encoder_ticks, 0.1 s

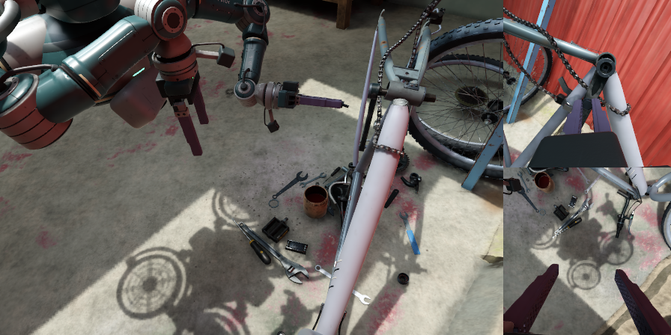R joints 94 1 -76 88 -87 103 46, 292 38 694, 0 1 -100, 67 -74 -1, 80. L joints 28 66 -79 116 -44 -87 147, 390 366 609, 88 48 -5, 44 -76 48, 13. Torso joints 227. Camera 729 -195 1095, -53 42 -73, 71 70 -12
3114,2060,1179,3054,1062,3221,2571,80,2366,2802,1147,3368,1547,1061,3726,13,227

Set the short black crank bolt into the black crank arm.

3114,2060,1179,3054,1062,3220,2571,80,2400,2780,1127,3353,1486,1000,3756,0,227
